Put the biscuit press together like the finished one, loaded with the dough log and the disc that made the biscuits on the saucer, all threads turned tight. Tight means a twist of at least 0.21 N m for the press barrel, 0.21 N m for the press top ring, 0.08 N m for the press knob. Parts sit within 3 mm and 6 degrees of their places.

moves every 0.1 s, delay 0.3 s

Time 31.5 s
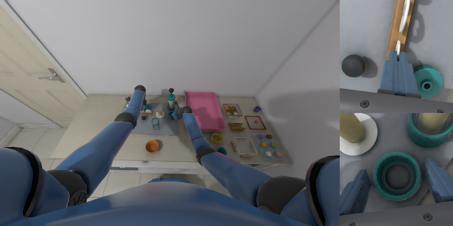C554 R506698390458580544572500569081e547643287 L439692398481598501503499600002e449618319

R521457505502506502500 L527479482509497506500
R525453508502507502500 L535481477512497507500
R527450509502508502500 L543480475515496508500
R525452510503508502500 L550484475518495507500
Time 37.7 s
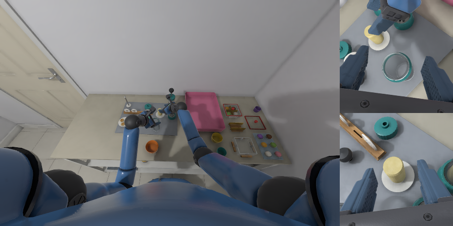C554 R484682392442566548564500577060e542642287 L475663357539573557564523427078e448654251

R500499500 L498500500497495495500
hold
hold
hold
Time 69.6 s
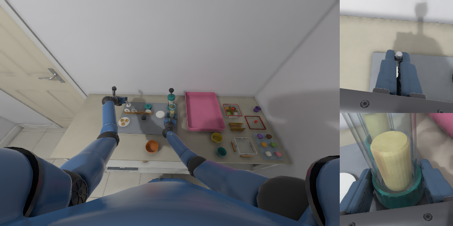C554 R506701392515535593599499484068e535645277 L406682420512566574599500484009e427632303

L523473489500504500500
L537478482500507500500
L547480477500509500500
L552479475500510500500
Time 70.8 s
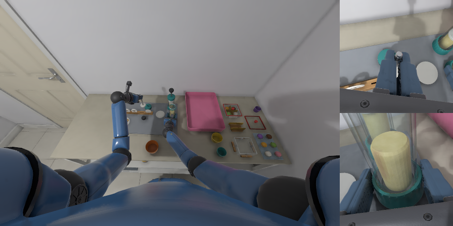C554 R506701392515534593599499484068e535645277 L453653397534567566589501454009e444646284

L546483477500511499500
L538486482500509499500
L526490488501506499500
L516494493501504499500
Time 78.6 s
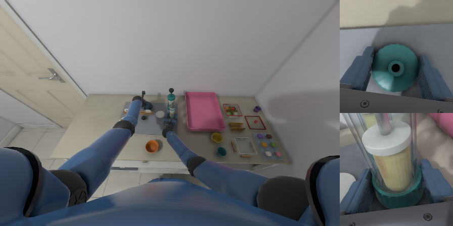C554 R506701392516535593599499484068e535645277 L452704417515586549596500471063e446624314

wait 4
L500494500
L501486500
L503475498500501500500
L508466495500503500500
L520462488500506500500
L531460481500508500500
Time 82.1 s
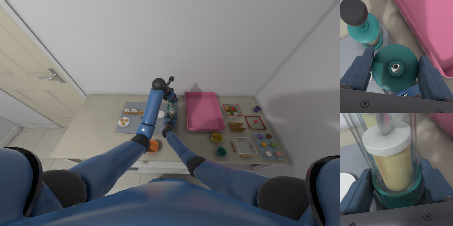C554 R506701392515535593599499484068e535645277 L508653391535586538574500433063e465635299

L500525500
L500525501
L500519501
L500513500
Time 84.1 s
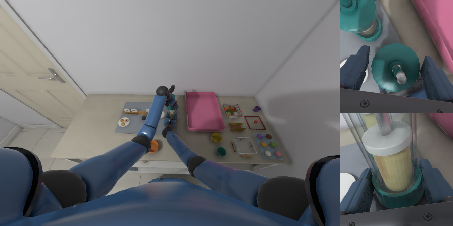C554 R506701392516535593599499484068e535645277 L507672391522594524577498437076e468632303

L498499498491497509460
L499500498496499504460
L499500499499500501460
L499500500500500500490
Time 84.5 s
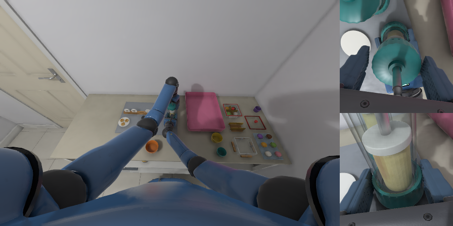C554 R506701392516535593599499484068e535645277 L506672389500600500583500444064e476616315

L499500500500507500490
L500500500500519500490
L500500500500533500500
L500500500500545500500
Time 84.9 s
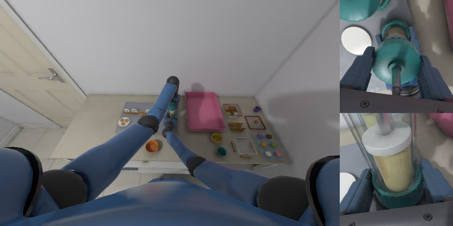C554 R506701392516534593599499484068e535645277 L506672389500600500578500437062e476616316

L500500500500552500500
L500500500500554500500
L500500500501554500500
L500500500501554499500
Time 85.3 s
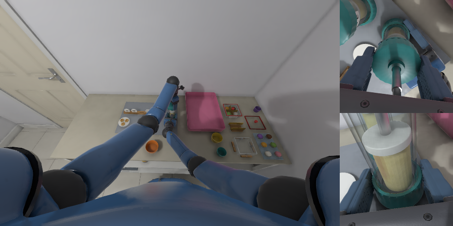C554 R506701392516534593599499484068e535645277 L506672389500600499528499404062e476615316

L500500501500555499500
L500500501500555499500
L500500501501555499500
L500500501501554499500
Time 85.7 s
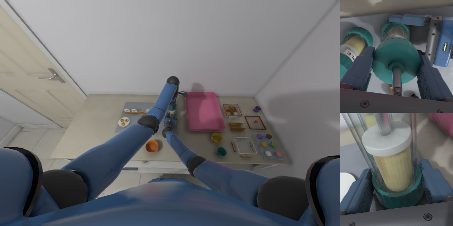C554 R506701392516535592599498484068e535645277 L506672389500600499448499415062e476615316

L501500501501554499500
L501500501501555499500
L501500501500555499500
R500500499 L501500500500554498500
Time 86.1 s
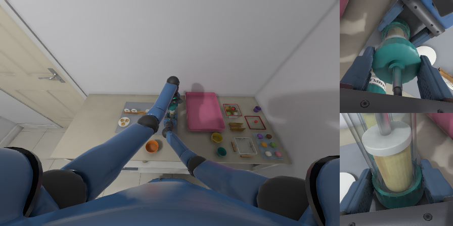C554 R506701392516535592599498484068e535645277 L506672389499600499402499481062e476615316

L501500500500554498500
L501500500500555498500
L501500500500555498500
L501500500500554498500
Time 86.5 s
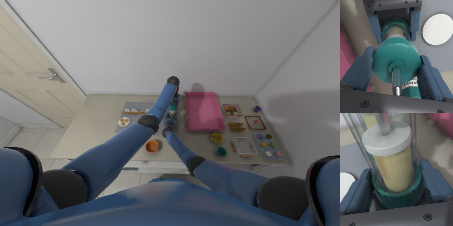C554 R506701392516535592599498484068e535645277 L506672389499600500427499569062e476615315

L501500500499554499500
L501500500499554499500
L501500499499554499500
L500500499499555499500
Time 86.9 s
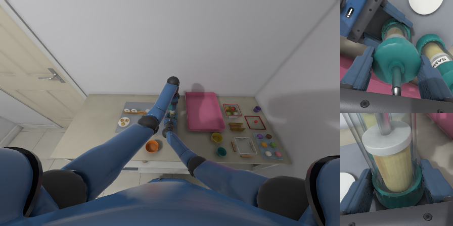C554 R506701392516535592599499484068e535645277 L506672390499600500492500600062e476615316

L500500499499555499500
L500500499499554499500
L500500499499554499500
L500500499499554499500
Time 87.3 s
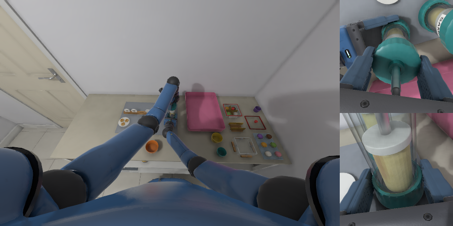C554 R506701392516534593599499484068e535646277 L506672389499600500569500573062e476616315

L500500500500547500500
L500500500500537500514
L500500500500522500500
L499500500500509500500
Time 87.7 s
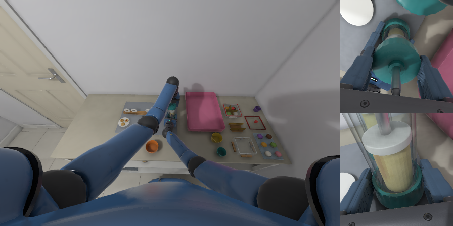C554 R506701392516534593599499484068e535646277 L506672389500600500600500503062e476616315

hold
L500500500
L500500500500493500500
L500500500500482500500
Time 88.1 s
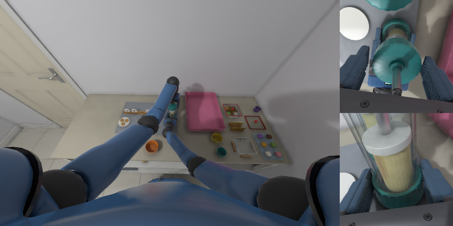C554 R506701392516534593599499484068e535646277 L506672389500600500598500482076e476616315

L500500500500469500500
L500500500500457500500
L500499500500450500500
L500499500500448500500
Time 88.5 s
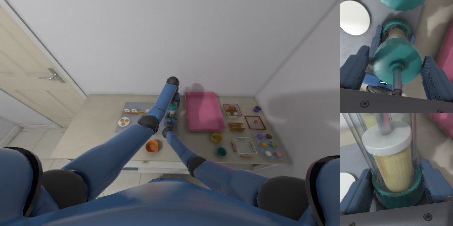C554 R506701392516534593599499484068e535646277 L506673389500600500598500518076e476616315

L500500500500448500500
L500500500500447500500
L500500500499448500500
L500500500499448500500
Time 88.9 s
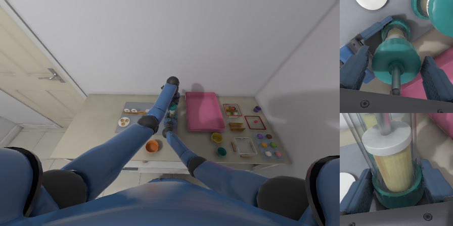C554 R506701392516534593599499484068e535646277 L506672389500600500564500577076e476616315

L500500500500448500500
L500500500500448500500
L500500500500448500500
L500499500500448500500
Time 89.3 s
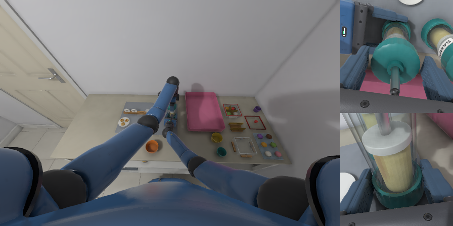C554 R506701392516534593599499484068e535646277 L506673389500600500489500599076e476615316

L500500500500447500500
L500500500500448500500
L500500500500448500500
L500500500500448500500
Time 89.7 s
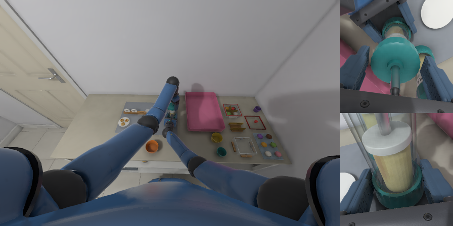C554 R506701392516534593599499484068e535646277 L506673390500600500415500552076e476616316

L500500500499455500500
L500500500499466500460
L499499500500479500460
L499500500500492500460
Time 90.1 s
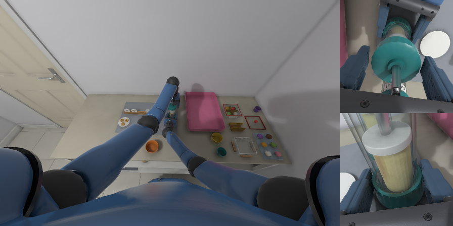C554 R506701392516535593599499484068e535646277 L506673389500600500401500490076e476615316

L500500500
hold
L500500500500500500460
L500500500500500500490
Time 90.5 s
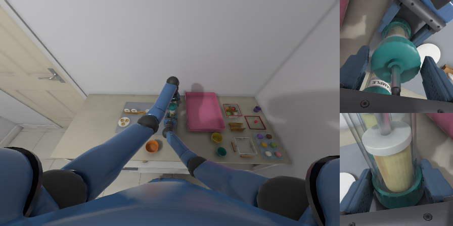C554 R506701392516534593599499484068e535646277 L506673389500600499404500471063e476615316

L500500500500500500490
L500500500500500500490
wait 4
L500500500500511500500
L500500500500524500500
L500500500501537500500
L500500500501547500500
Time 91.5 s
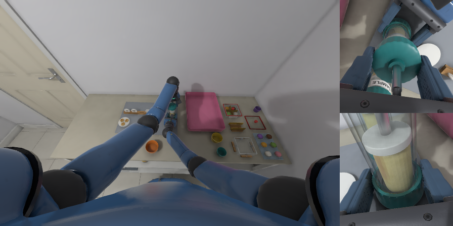C554 R506701392516535593599499484068e535646277 L506673389500600499404500473062e476615316

L500500500500552500500
L500500500500553500500
L500500500501553499500
L500500500501553499500
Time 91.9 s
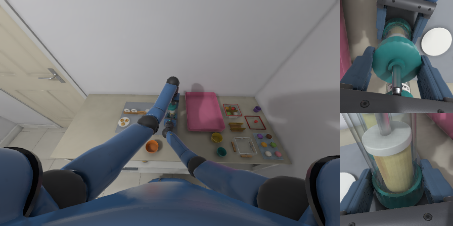C554 R506701392516534593599499484068e535645277 L506673389500600499410500543062e476615316

L500500501500553500500
L500500501500553500500
L499500501501552499500
L499500501501552499500
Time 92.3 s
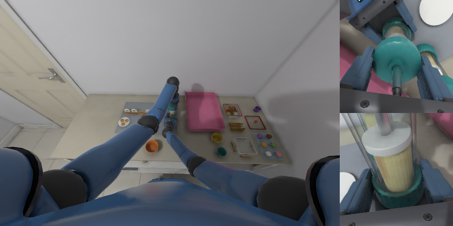C554 R506701392516535592599498484068e535645277 L506673389500600499460500592062e476615316

L500500501501553499500
L500500501501553499500
L500500501501552499500
L500500501501552499500
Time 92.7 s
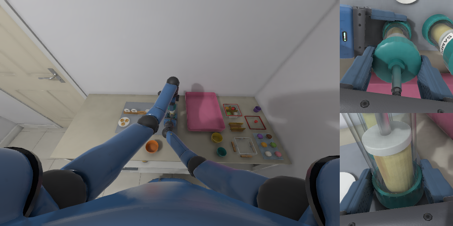C554 R506701392516535592599498484068e535645277 L506673389500600499539501592062e476615316

L500500501501550499500
L500500501501544499500
L501500501501533499500
L501500501501523499500
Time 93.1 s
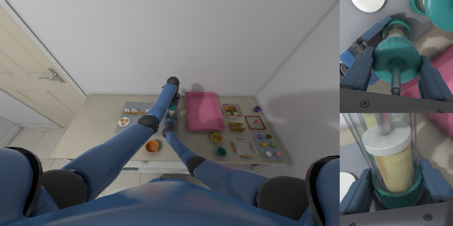C554 R506701392516535592599498484068e535645277 L506673389499600499596501528062e476615316

L501500501500517499500
L500500501500513499500
L500500501501508499500
hold
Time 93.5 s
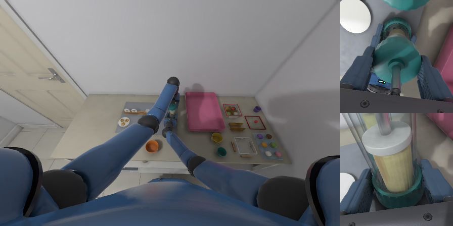C554 R506701392517535592598498483068e535645277 L506673389499600499599501490062e476615316

hold
R500501500500499502516 L500500501500501499514
hold
hold
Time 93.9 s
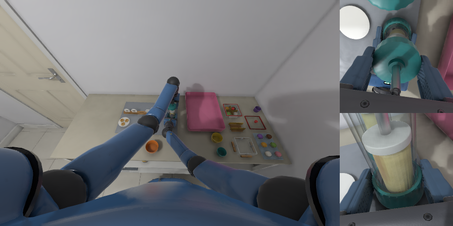C554 R506701392517535592598498483068e535645277 L506673389499600499599501483062e476615316

L501500500
R499499500
hold
R500498499 L500498499
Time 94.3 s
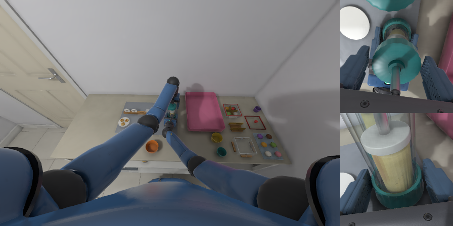C554 R506702392516535592599499483084e535645277 L506673389500600499598500483076e476615316

R499496496 L500494499
R498492492 L500489500501499500500
R497484485 L499484501501494499500
R497477479501499500500 L497483501501487498482
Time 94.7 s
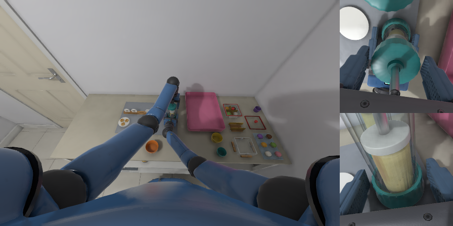C554 R506701391515535592599500484084e536646276 L506672389500600499598500482076e476615316

R498472476502498500500 L494489503502474497500
R498468475504496500460 L491497505502462496500
R500462474507492499460 L489501507502454494500
R502457476509489499460 L489502508502450493500
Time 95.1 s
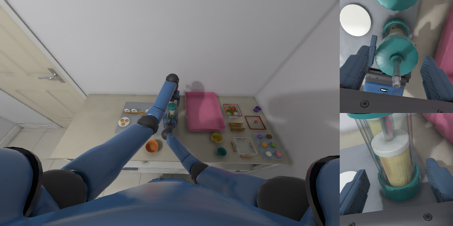C554 R505692383514534593599500485084e541651265 L505666390503600502600497505076e474617315

R503458486511488500460 L487504506501448492500
R504462499513488500463 L486504503501448491500
R505469512513489500500 L484506500501449490500
R504477519511491501500 L483507499500449489500
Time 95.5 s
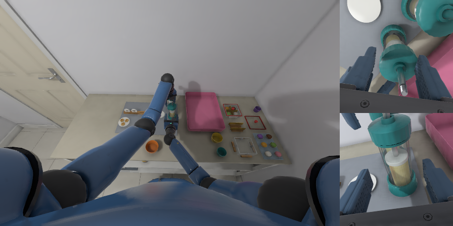C554 R505674373500522598600501500052e551654251 L500667393509599509569487571058e470621313

R502486517508494501500 L482508498499449489500
R501491512505497500500 L481507498498449488500
L481507496498449486500
R501498501501500500500 L481508495498450485500
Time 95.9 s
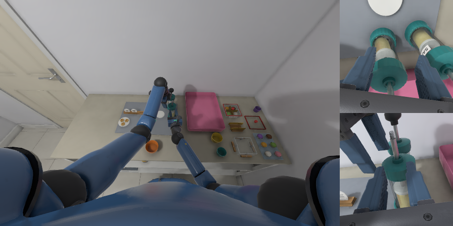C554 R507664380486506599599500514030e552654251 L492670393514597519495482598058e464630306

L481508494497450484500
L480508494497450483500
L480509494497451482500
L480509494496452480500
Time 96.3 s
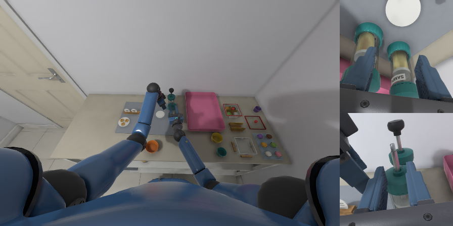C554 R507662381485504599599500515030e552654252 L483673391518594528425495565058e458637299

L480509494496452479500
L480509493496452478500
R500500499 L480509492495453477500
L479509493495454476500
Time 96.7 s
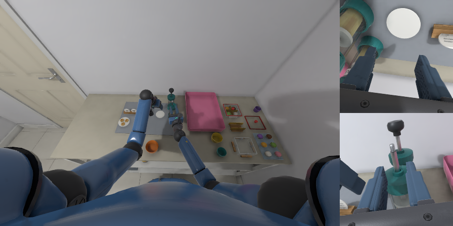C554 R507662381485504599599500515030e552654252 L474677388521590538403524496058e453643289

L479509493495455474500
L479509492494455473500
L479509493494456472500
L479509493494457471500
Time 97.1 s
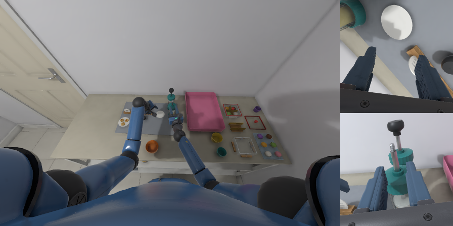C554 R507662381485504599599500515030e552654252 L466681386523586546436549441058e449648279

L480509492493458470500
L480508492493459469500
L479508493493459468500
L479509493493461468500
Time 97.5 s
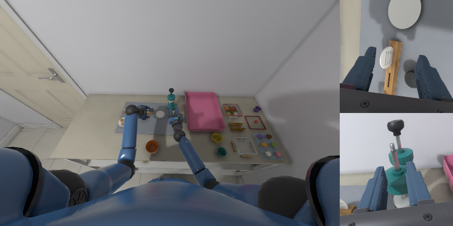C554 R507663381485504599599500515030e552654252 L456685382526579555521552417058e446651271

L482508493493467471500
L486506495494473475500
L490504497496481483500
L494502498498489490500
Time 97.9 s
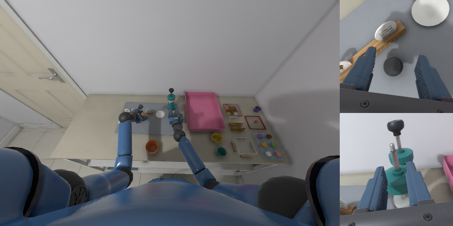C554 R507663381485504599599500515030e552654252 L447689379528573563581518444058e445653263

L498501499499495495500
L499500499
hold
hold
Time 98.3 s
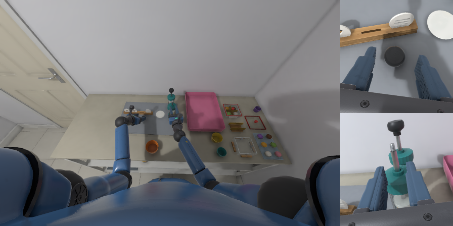C554 R507663381485504599599500515030e552654252 L444690378529570566592500460058e445653261

R499499505 L501503502
R498499512500499500500 L502508505
R497500520 L504513508500499501500
R496501524 L505516510500499501493
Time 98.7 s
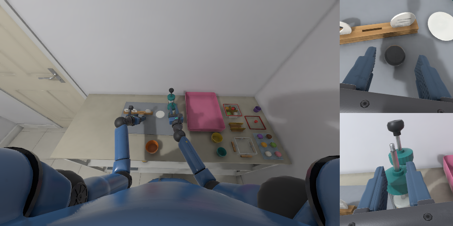C554 R507662382485504599599500515030e551654253 L444691378528570566592500461058e445653262

R496501521 L505517510
R497501514500500500470 L503517509
R499500506 L502513506
L502508504
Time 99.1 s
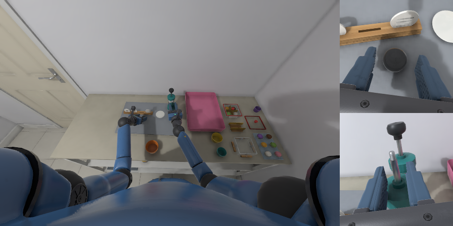C554 R506663391485504599599500515030e548652260 L446698382527570566592500462052e444652265

L502504501
L501501500
hold
L500500500500500500460
